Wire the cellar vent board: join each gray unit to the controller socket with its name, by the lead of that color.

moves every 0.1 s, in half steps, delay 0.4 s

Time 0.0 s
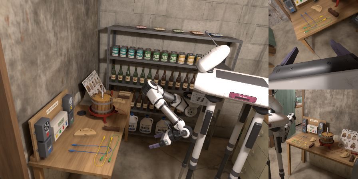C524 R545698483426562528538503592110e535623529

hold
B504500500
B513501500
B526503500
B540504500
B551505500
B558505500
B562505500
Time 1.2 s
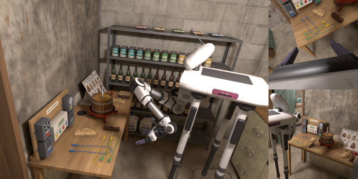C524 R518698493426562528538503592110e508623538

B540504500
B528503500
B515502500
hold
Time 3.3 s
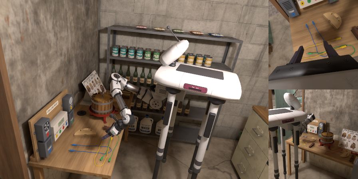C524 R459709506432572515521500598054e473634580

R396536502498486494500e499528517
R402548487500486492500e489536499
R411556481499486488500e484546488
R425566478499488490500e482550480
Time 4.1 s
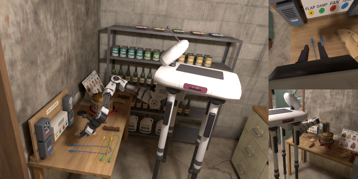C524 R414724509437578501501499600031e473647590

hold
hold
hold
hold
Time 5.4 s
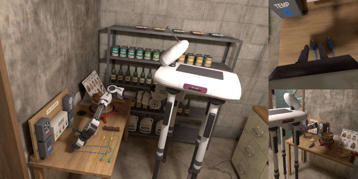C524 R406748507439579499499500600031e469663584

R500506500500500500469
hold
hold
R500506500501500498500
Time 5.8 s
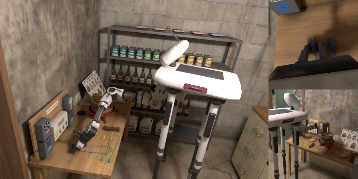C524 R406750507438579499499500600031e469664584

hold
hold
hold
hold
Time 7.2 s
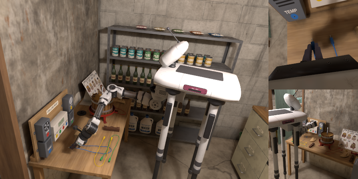C524 R405736501439579504505500600012e468657578

R450522492499506504500
R451514502
R462502505
R478500502500500500500
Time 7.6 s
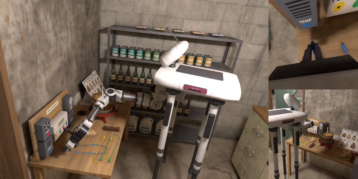C524 R394736490440580507511499599012e467662562

hold
hold
hold
hold
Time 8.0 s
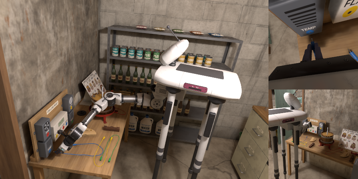C524 R385739490439579508513500599012e467665558

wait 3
R492496500
R486492502
R485494500498500501500
R487498500
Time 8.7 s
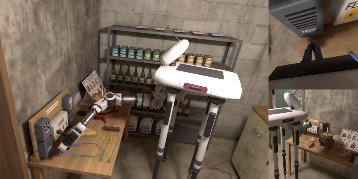C524 R385739490439579508513500599012e467665558

R486500502
R486500502
R482500501
R476500505
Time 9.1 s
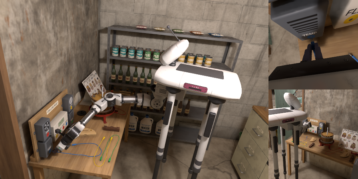C524 R382738490439579508513500599012e467666557

R475500505
R476500505
R480500504
hold
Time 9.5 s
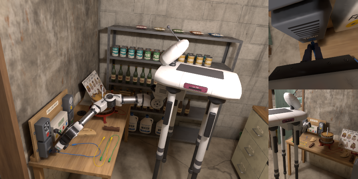C524 R379738490439579507513500599012e467667555

R490500503
R497500503
R499500502
R502500501
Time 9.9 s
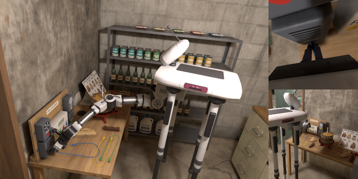C524 R378738491440580508513500599012e467667554

hold
hold
hold
R501500502502500499522
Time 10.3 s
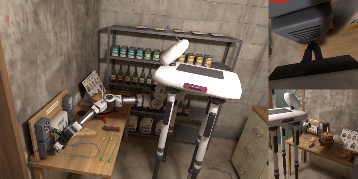C524 R378738491439579507512501599012e467667555

R499500502
hold
hold
hold
hold
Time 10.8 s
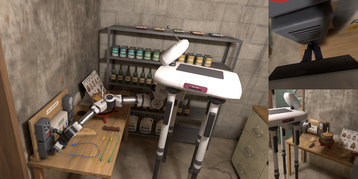C524 R378738491439579507512500599012e467667555

hold
hold
hold
R512484499e498482507
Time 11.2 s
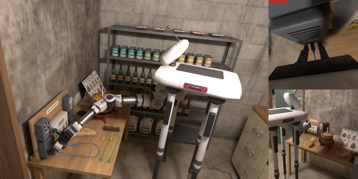C524 R378738491439579508512500599034e467667555

R525466499e498464521
R539458518500494500500
R551462539500486500500
R557472560500478500500
R561482572499474498500e519458622
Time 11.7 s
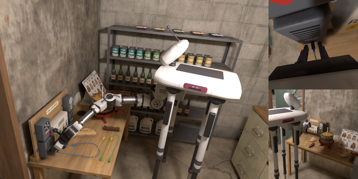C524 R380735491439579508512500599034e467664557

R561488578499472498500
R561490578499472498500
R562490576499472498500
R559492574500472500500e548472600
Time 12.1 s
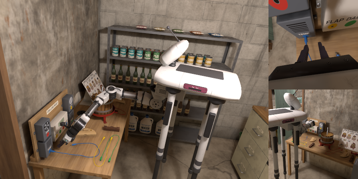C524 R392728502438579499498500600034e469655579

R549510567500474500500e546482584
R537530554499480498500
R515542529499488498500
R498544509
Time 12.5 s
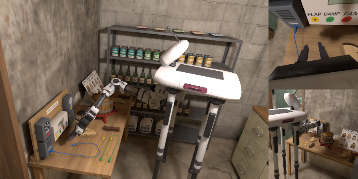C524 R405726518440579487478500598034e477648602

R494528500
R498510499
hold
hold
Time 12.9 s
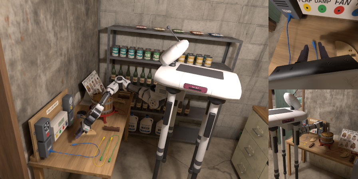C524 R409734525442579480469501595034e482651610

R488528493502500499500
R477554486
R480562487
R490554495
R498542499
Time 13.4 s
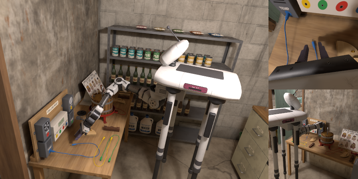C524 R408735525442579481469500595034e480654609

R500530500
R500516500
hold
hold
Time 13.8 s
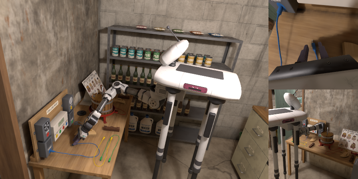C524 R405747523442579481469500595034e478662605

R500506500500500500467
hold
hold
hold
hold
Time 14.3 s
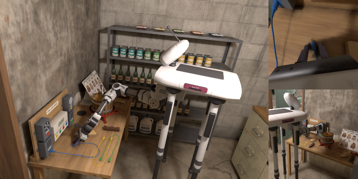C524 R405750523442579481469500595033e478664606

hold
R499506504
hold
hold
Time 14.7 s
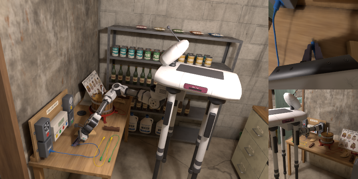C524 R405750522442579480468501595012e478664606

R499482504
R500458508502504499500
R507442529502512499500
R510442555502520499500e522450531
R505450565500528500500
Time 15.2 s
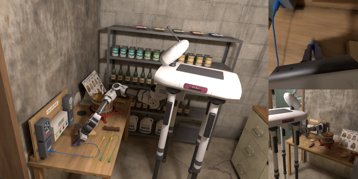C524 R405750522442579480468500595012e478663606

R497458566500534500500
R491454574501534502500
R488450585501532502500
R484458580500530500500
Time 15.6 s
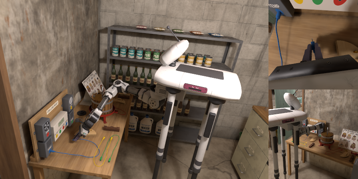C524 R406738531440579488479499598012e482654611

R477472563500528500500
R459490537
R447500518502506499500
R456504507
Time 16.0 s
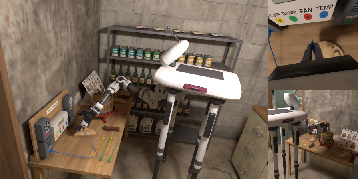C524 R404728547438579502503499600012e487649617

R473502502500500500500e490500486
hold
R496498501
R500500500
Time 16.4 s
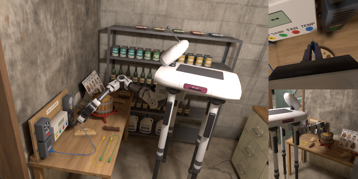C524 R395726554439579509513499599012e485650614

hold
hold
hold
hold
R493496498
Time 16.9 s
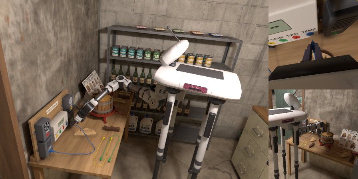C524 R393726554439579509513499599012e484649614

R486494496498498501500
R485496498
R485500500
R485500500
R484498503
R482498503
R478498502
